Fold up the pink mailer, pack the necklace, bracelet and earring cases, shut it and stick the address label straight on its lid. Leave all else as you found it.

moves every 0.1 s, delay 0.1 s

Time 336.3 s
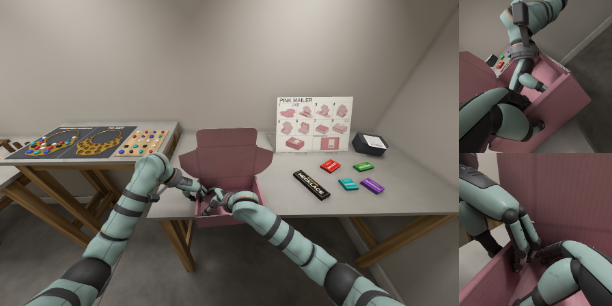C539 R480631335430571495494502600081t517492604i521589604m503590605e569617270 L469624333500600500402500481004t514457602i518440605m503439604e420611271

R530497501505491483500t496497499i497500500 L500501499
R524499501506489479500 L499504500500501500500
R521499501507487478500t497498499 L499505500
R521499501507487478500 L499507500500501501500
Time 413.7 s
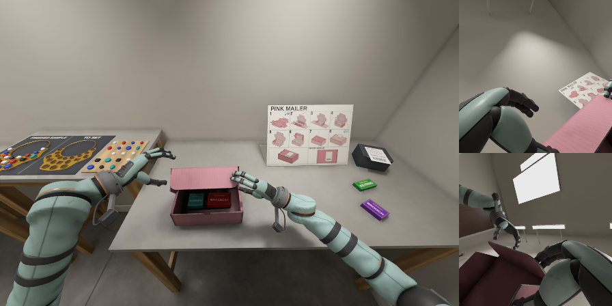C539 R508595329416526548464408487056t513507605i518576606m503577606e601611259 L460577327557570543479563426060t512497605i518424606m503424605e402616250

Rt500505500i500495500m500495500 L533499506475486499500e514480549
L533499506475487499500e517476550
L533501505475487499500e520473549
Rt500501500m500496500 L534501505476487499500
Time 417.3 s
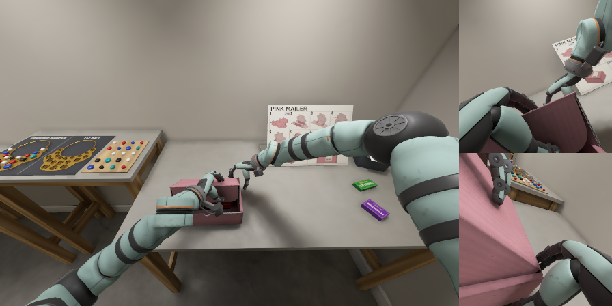C539 R509621353479595477427500568060t512503605i518576605m503576606e571535302 L494604330548581533508533406054t514494605i518428606m504427605e416613267

L500514493500500500500
L500509491492500500500
L500504491486499499500
L501500491482499499500
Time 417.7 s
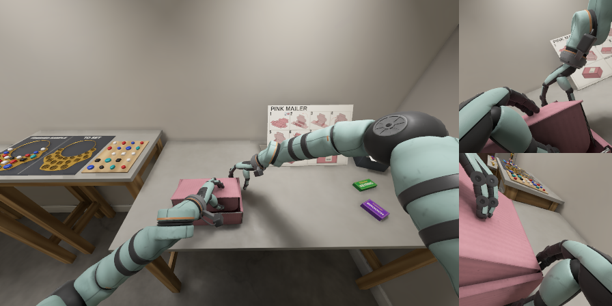C539 R509621353479595477427500568060t512503605i518576606m503576606e571535302 L494609327548582530508529405058t513495605i518428606m504422606e415616262

L501499493481500499500
L500500495482500499500
L500502496482500500500e508493513
R500498499 L500505497483500500500e505493512
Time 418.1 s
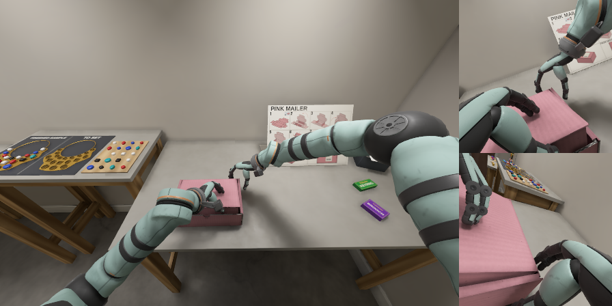C539 R509621353479595477427500568060t512503605i518576606m503576606e571535301 L494610323550587507509502400055t513493605i518428606m504423605e421616266

R501497503 L500507498488500499500t500504500i500497500m499500500
R503495507 L500508499494500500500t500505500i500496500m499498500
R505487507 L500505499
R507478506 L500500499
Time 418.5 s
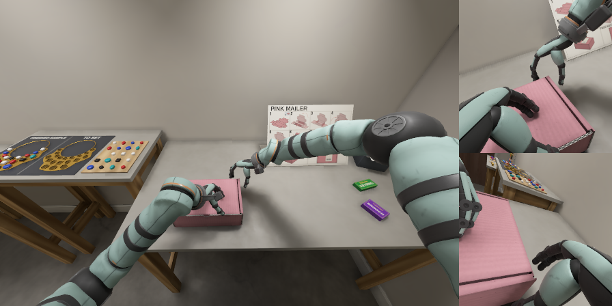C539 R510619355479595477427500568060t512503605i518576605m503576606e570534301 L494613323550586493509487401059t513496605i518425606m504425605e422614268

R510472503 L500493499m499498500
R511470501 L500487499m500498500
R508480500 L500489499
R503492499 Lm501500500
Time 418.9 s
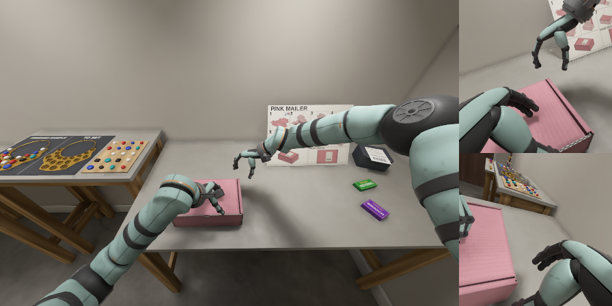C539 R514609357479595478427500568060t512503605i518576605m503576606e572528299 L494610323550586494509488401061t513497605i518424606m503423605e423613270

Lm500501500
hold
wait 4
R499498499
hold
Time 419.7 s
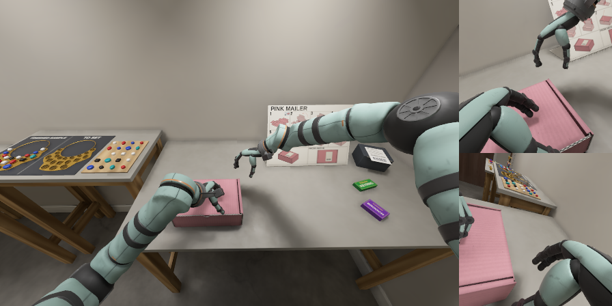C539 R514608357479595477427500568060t512503605i518576606m503576606e573527299 L494610323550587494509488401061t513497605i518424606m503424605e423613270

hold
hold
R511501501502505500500t500504500i500496500m500495500 L495494499501510501500
R521504505505510499500t500509500i500490500m500490500 L490490498503519503500
